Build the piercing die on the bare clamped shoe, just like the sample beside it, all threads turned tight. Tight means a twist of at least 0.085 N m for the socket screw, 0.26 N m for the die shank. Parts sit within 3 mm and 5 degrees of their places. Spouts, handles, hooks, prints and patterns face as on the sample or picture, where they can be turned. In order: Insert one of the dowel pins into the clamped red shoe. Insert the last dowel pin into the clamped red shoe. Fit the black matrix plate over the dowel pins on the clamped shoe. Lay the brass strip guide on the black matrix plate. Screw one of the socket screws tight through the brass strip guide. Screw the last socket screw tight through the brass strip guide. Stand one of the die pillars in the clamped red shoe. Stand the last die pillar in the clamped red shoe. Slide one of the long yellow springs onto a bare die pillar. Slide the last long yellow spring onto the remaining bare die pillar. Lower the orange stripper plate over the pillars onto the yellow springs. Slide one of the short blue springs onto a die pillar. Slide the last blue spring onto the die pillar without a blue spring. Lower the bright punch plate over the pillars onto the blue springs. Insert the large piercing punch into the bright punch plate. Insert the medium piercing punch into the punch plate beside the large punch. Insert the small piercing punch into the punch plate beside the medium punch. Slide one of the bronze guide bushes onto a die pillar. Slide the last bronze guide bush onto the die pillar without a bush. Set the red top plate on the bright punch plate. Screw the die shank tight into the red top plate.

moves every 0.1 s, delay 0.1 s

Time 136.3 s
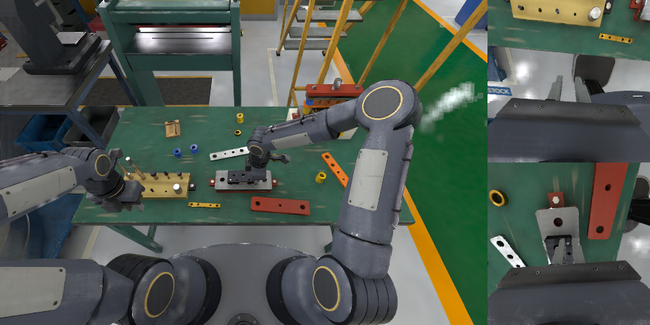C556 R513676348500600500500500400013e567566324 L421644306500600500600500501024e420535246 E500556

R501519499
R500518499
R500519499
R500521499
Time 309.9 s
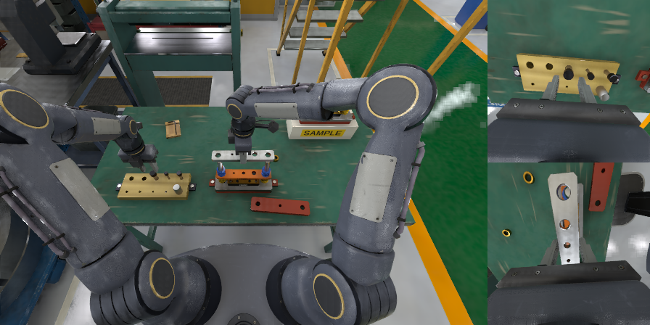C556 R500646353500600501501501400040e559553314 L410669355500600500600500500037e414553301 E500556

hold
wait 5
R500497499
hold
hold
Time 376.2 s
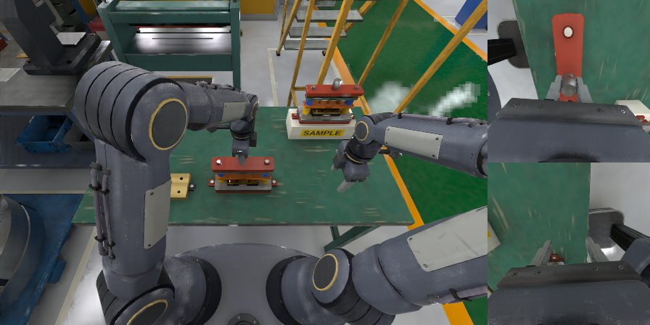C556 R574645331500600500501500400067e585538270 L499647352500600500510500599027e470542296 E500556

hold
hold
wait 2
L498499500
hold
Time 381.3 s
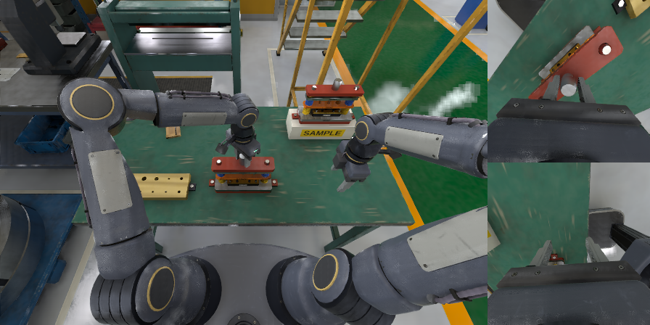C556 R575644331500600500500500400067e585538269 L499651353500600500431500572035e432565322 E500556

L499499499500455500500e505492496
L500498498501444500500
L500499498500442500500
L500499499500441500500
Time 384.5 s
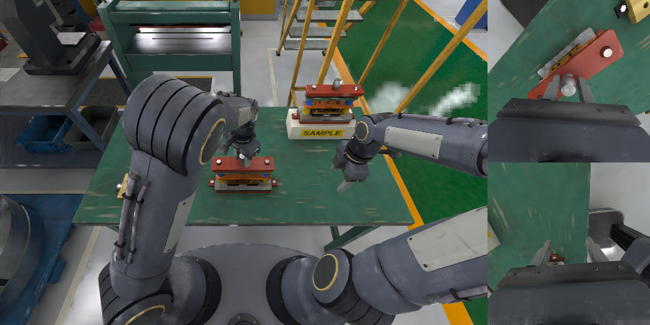C556 R575645331500600500500500400067e585538270 L499651352500600499422500562035e481545293 E500556

L500499499501486500500
hold
L498500499500500500465
hold
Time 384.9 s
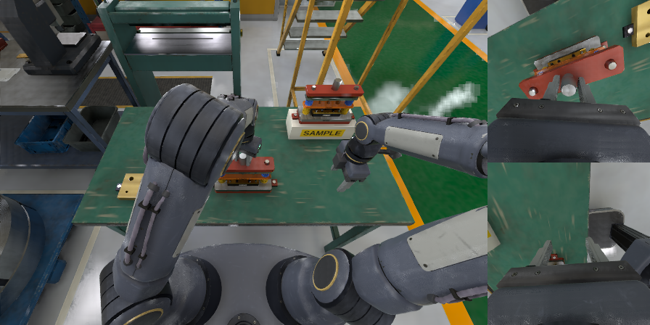C556 R575645331500600500500500400067e585538270 L499651352500600500410500544035e486546290 E500556

L499499499
hold
hold
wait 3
L499499499500523500500
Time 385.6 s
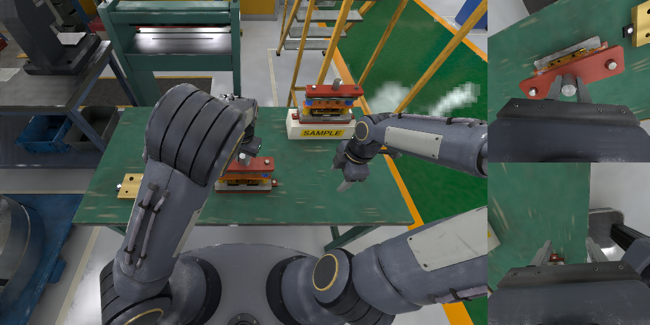C556 R574645331500600500500500400067e585538270 L499651352500600500410500544027e486546290 E500556

L499499499500546500500
L499499499500559500500
L499499499500558500500
L499499499500558500500
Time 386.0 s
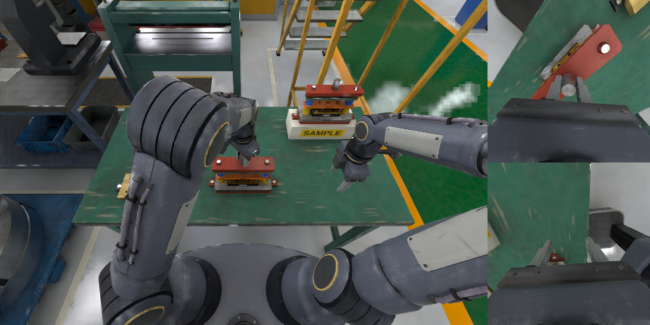C556 R575645331500600500500500400067e585538270 L499651352500600500444500583027e481544293 E500556

L499499499500559500500
L499499499500559500500
L499499499500558500500
L499499499500558500500
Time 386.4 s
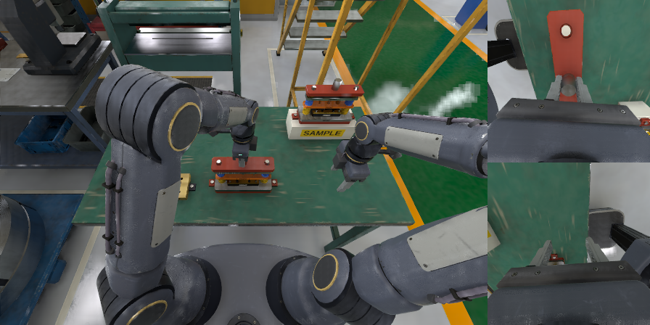C556 R575645331500600500500500400067e585538270 L499651353500600500524500597027e472543297 E500556

L499499498500557500500
L499499498500557500500
L499499498500557500500
L499499498500559500500
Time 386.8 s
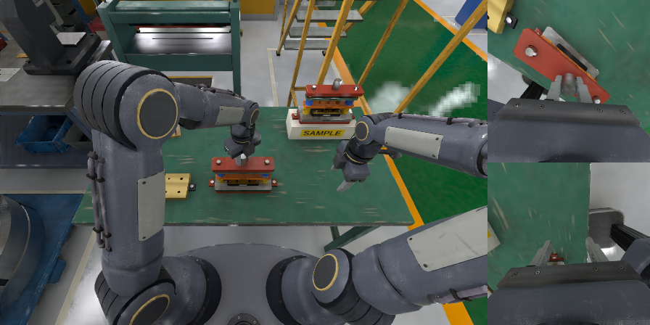C556 R575645331500600500500500400067e585538269 L499651353500600500592500539027e462544302 E500556

L499499498500558500500
L499499498500558500500
L498499498500558500500
L498499498500558500500
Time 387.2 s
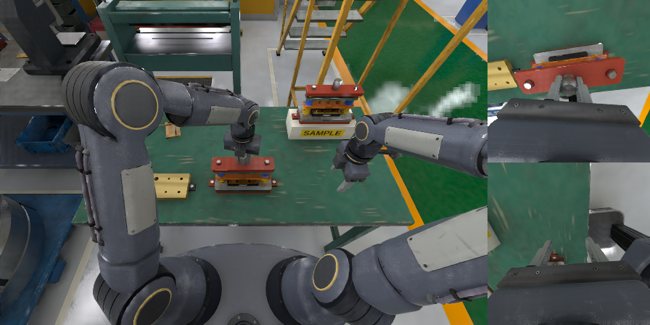C556 R575645331500600500500500400067e585538269 L499651352500600500591500458027e455546306 E500556

L498499498500557500500
L498499498500557500500
L498499499500559500500
L498499499500558500500
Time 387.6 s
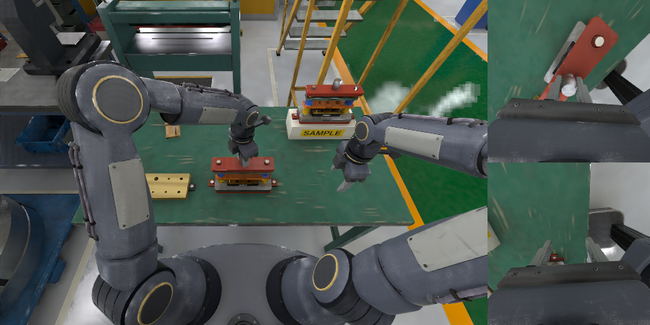C556 R575645331500600500500500400067e585538269 L499651352500600500540500408027e450548309 E500556

L498499499500558500500
L498499499500558500500
L498499499500557500500
L498499499500558500500
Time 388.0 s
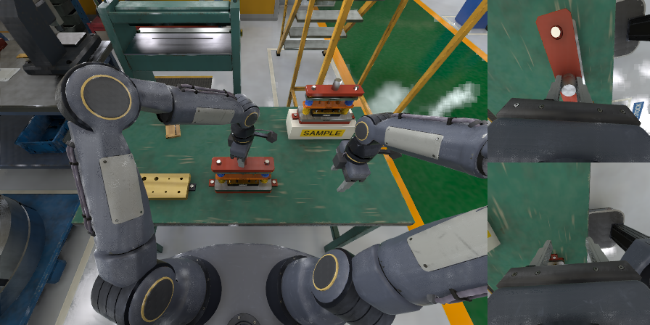C556 R575645331500600500500500400067e585538269 L499651352500600500451500413027e443553314 E500556

L498499499500559500500
L498499499500559500500
L498499499500558500500
L498499500500559500500
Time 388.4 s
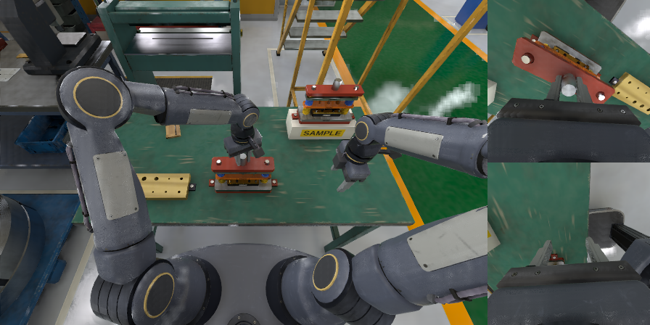C556 R575645331500600500500500400067e585538269 L499651352500600500406500467027e439556316 E500556

L498499500500558500500
L499499500500559500500
L499499499500555500510
L499499499500535500508
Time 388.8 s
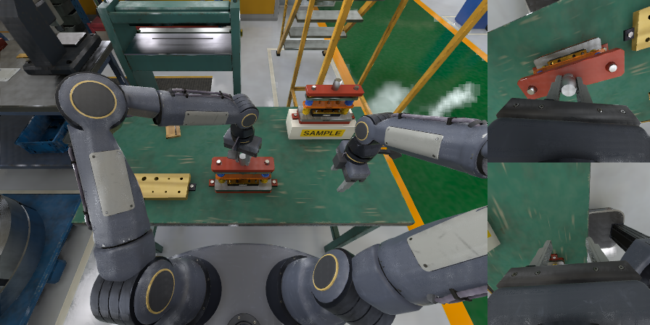C556 R575645331500600500500500400067e585538270 L499651352500600500413500548027e435561320 E500556

L499499499500514500500
hold
hold
hold
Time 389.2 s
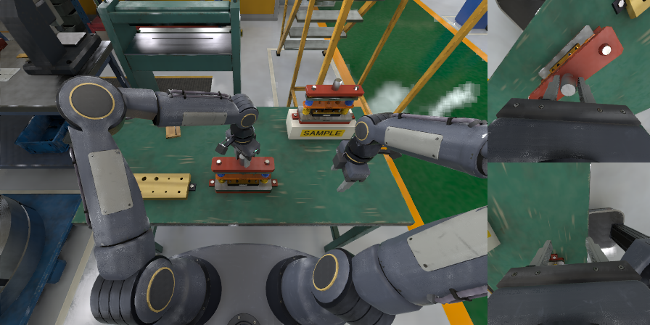C556 R575645331500600500500500400067e585538269 L499651353500600500432500573035e433563321 E500556

L500500499500496500500
L500500499500477500500
L499500499500456500500
L499499499500444500500
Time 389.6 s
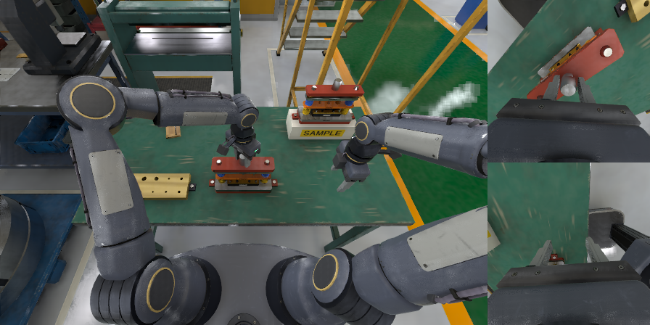C556 R575645331500600500500500400067e585538269 L499651352500600500424500564035e434562321 E500556

L499499498500441500500
L500499499500441500500
L500499499500441500500
L499499499501442500500
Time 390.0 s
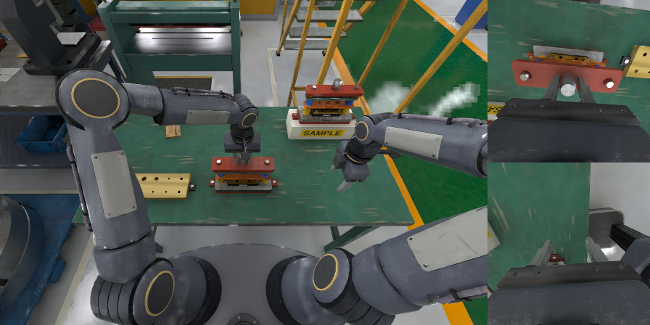C556 R575645331500600500500500400067e585538269 L499651352500600500401500488035e439557317 E500556

L499500499500442500500
L499499499500442500500e511493494
L500499499500442500500
L499499498500442500500
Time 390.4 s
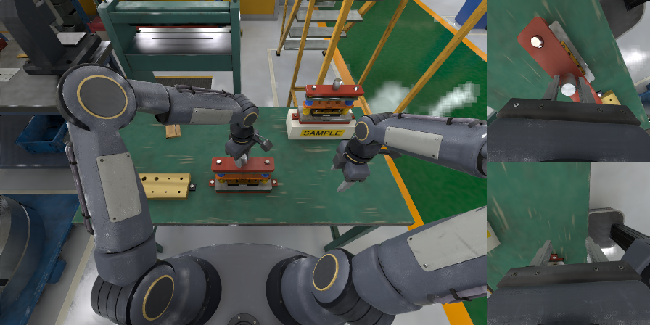C556 R575645331500600500500500400067e585538270 L499651353500600500442500419035e443553314 E500556

L499500499500441500500
L499499499500442500500
L499499499500441500500
L499499499500442500500
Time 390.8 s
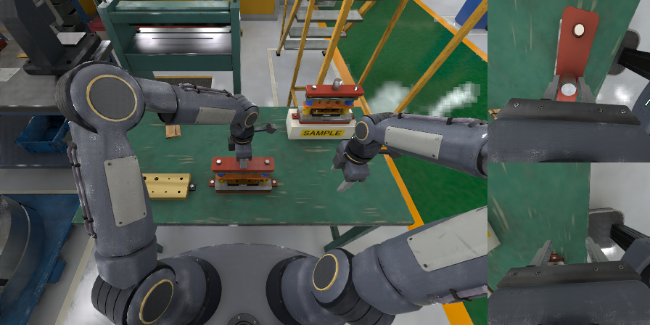C556 R575645331500600500500500400067e585538269 L499651352500600500520500402035e449549310 E500556

L499500499500442500500
L500499499500442500500
L500499499500442500500
L499499499500443500500
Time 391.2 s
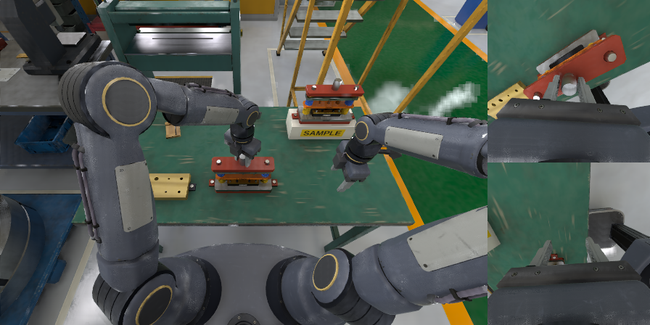C556 R575645331500600500500500400067e585538270 L499651352500600500591500458035e457546305 E500556

L499500499500442500500
L499500499500441500500
L499500499500441500500
L499499499500442500500
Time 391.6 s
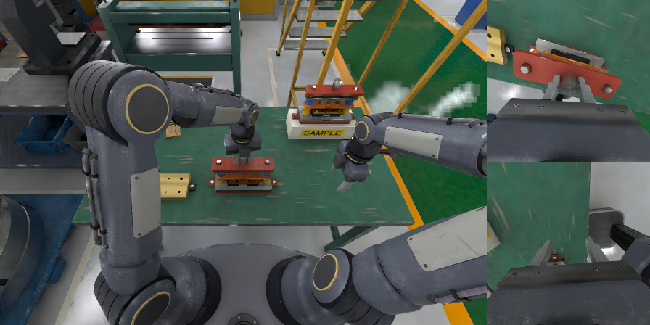C556 R575645331500600500500500400067e585538270 L499651353500600500592500539035e464544301 E500556

L499499499500443500500
L500499499500442500500
L499499499501442500500
L499499499501441500500
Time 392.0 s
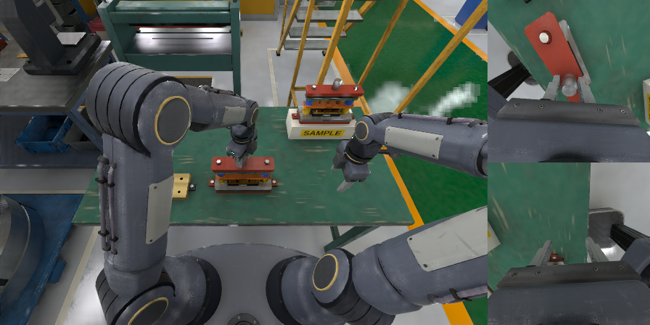C556 R575645331500600500500500400067e585538270 L499651353500600500544500590035e470544298 E500556

L499500499500442500500
L499500499500441500500
L499499499500441500500
L499499498500442500500
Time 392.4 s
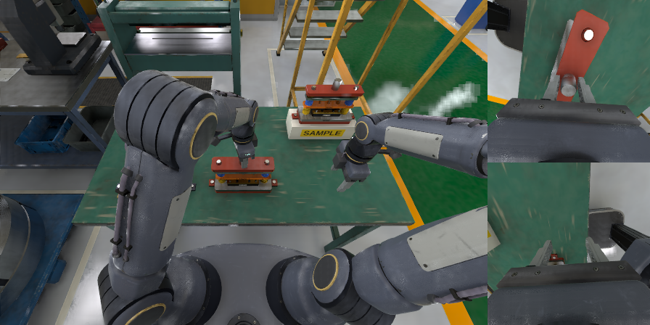C556 R575645331500600500500500400067e585538270 L499651353500600500463500593035e479544294 E500556

L499500499500447500500
L499500499500464500500
hold
L499499499
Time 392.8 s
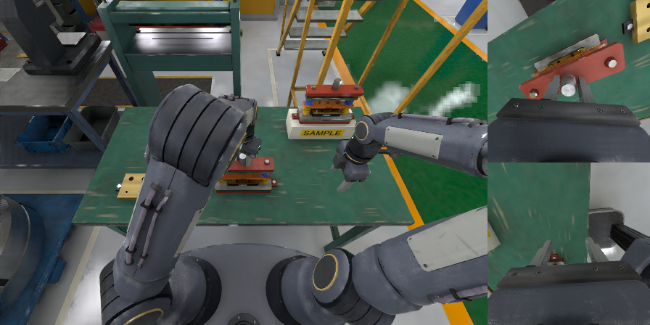C556 R575645331500600500500500400067e585538270 L499651353500600500411500546035e487546290 E500556

L499499499500500500465
hold
hold
hold
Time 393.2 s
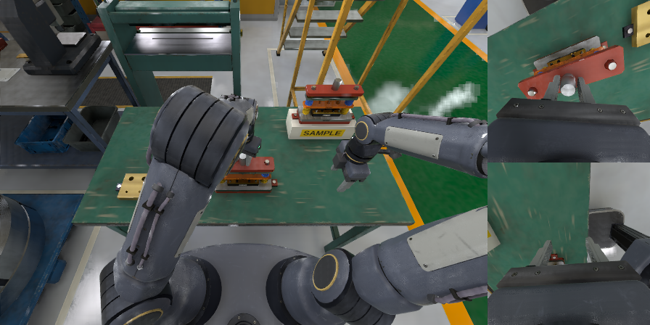C556 R575645331500600500501500400067e585538270 L499651353500600500410500544027e487547290 E500556

hold
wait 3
L499500499500524500500
L499500499500547500500
L499500499500557500500
